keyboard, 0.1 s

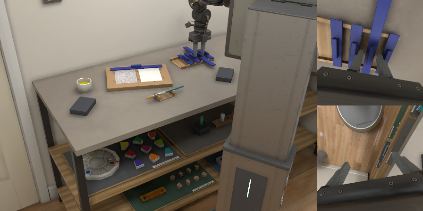R 497 715 1315, 0 100 0, -88 0 48, 110. L 212 824 1768, 0 100 0, 86 0 51, 35. Base. Camera 1661, 0 55 84, 100 0 0

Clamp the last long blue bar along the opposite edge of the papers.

L> x35
